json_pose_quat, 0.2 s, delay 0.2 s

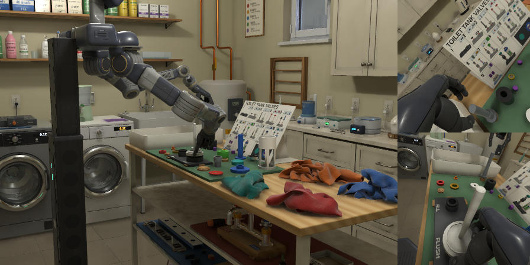R 444 -83 65, -35 21 -92, 53 85 -1, 50, tips 15 4 125, 15 93 126, 6 44 64, -9 41 57, -21 41 52. L 681 277 216, 0 0 -100, -94 35 0, 40, tips 15 -20 124, 23 -74 125, 6 -74 125, -10 -40 66, -21 -39 59. Base. Camera -468 -1840 451, 46 87 -15, 88 -47 0
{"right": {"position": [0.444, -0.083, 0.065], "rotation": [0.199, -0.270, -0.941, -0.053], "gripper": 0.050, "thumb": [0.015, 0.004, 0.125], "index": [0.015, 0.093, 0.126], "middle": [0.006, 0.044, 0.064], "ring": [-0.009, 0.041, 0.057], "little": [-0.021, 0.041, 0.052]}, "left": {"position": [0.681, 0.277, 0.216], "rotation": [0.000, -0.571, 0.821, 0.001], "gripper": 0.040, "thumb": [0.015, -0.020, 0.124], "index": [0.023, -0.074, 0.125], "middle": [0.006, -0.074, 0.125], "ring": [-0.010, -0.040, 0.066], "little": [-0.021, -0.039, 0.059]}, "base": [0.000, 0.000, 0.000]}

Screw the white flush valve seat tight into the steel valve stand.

{"right": {"position": [0.440, -0.083, 0.063], "rotation": [0.177, -0.522, -0.828, -0.107], "gripper": 0.035, "thumb": [0.018, 0.016, 0.125], "index": [0.015, 0.078, 0.126], "middle": [0.006, 0.045, 0.062], "ring": [-0.010, 0.042, 0.056]}, "left": {"position": [0.681, 0.277, 0.215], "thumb": [0.015, -0.019, 0.124], "middle": [0.007, -0.074, 0.125]}}
